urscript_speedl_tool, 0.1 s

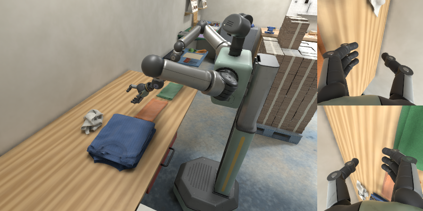R 16 633 1360, -52 82 22, 77 57 -30, 57, tips 0 -38 145, 23 37 147, 0 37 147, -23 37 147. L -164 637 1072, -75 58 31, -54 -81 22, 57, tips 0 38 145, 23 -36 146, 0 -37 146, -23 -36 147. Base. Camera 1635, 2 55 83, 100 -3 0

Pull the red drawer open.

speedl(in_tool([0.003, -0.002, 0.006, 0.00, 0.00, 0.00]), a=5) # right
rq_move(139) # right
set_thumb([0.000, 0.000, 0.000]) # right
set_index([0.000, 0.000, 0.000]) # right
set_middle([0.000, 0.000, 0.000]) # right
set_ring([0.000, 0.000, 0.000]) # right
speedl(in_tool([-0.003, 0.001, 0.006, 0.00, 0.00, 0.00]), a=5) # left
rq_move(138) # left
set_thumb([0.000, 0.000, 0.000]) # left
set_index([0.000, 0.000, 0.000]) # left
set_middle([0.000, 0.000, 0.000]) # left
set_ring([0.000, 0.000, 0.000]) # left
set_base([-0.026, 0.001, 0.00])
